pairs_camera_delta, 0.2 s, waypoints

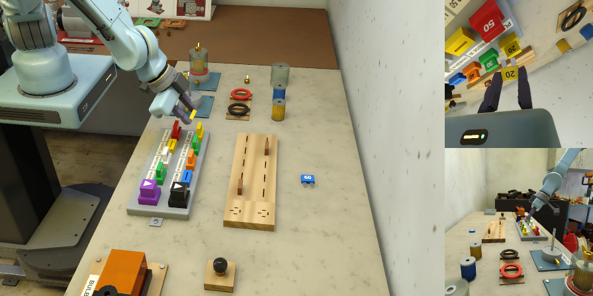R -74 -92 961, 57 61 55, 31 -78 54, 27. Camera 620, 0 -79 -61

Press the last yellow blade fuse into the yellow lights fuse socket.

position x=-17 y=+10 z=-2 rotation rx=-6.5 ry=+1.7 rz=-6.3 grip=-27
